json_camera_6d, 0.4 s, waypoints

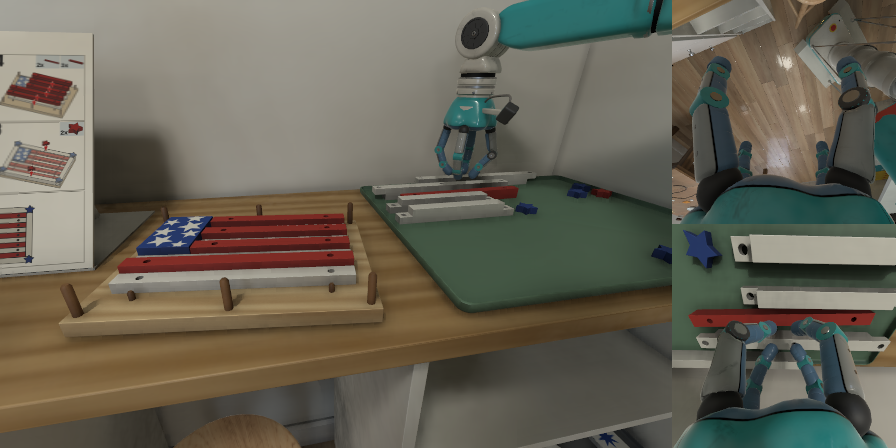R 232 -100 562, 0 91 41, -84 -23 50, 26, tips 0 -20 123, 19 0 123, 0 20 123, -19 0 123. L -353 16 -41, 0 91 41, 79 -25 56, 126, tips 0 73 123, 73 0 123, 0 -73 123, -73 0 123. Base. Head -38 24. Camera 201, 0 -91 -41
{"right": {"position": [0.232, -0.100, 0.562], "rotation": [-0.548, 0.345, -0.762, -0.837, -0.228, 0.498], "gripper": 0.026, "thumb": [0.000, -0.020, 0.123], "index": [0.019, 0.000, 0.123], "middle": [0.000, 0.020, 0.123], "ring": [-0.019, 0.000, 0.123]}, "left": {"position": [-0.353, 0.016, -0.041], "rotation": [-0.615, -0.321, 0.720, 0.788, -0.251, 0.562], "gripper": 0.126, "thumb": [0.000, 0.073, 0.123], "index": [0.073, 0.000, 0.123], "middle": [0.000, -0.073, 0.123], "ring": [-0.073, 0.000, 0.123]}, "base": [0.000, 0.000, 0.000], "head": [-0.663, 0.420]}

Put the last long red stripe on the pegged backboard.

{"right": {"position": [0.234, -0.094, 0.566], "rotation": [-0.548, 0.349, -0.761, -0.837, -0.227, 0.498], "gripper": 0.027, "thumb": [0.000, -0.020, 0.122], "index": [0.019, 0.000, 0.122], "middle": [0.000, 0.019, 0.122], "ring": [-0.019, 0.000, 0.122]}, "left": {"position": [-0.353, 0.016, -0.041], "rotation": [-0.616, -0.321, 0.720, 0.788, -0.251, 0.562], "gripper": 0.126, "thumb": [0.000, 0.073, 0.123], "index": [0.073, 0.000, 0.123], "middle": [0.000, -0.073, 0.123], "ring": [-0.073, 0.000, 0.123]}, "base": [0.000, 0.000, 0.000], "head": [-0.662, 0.420]}
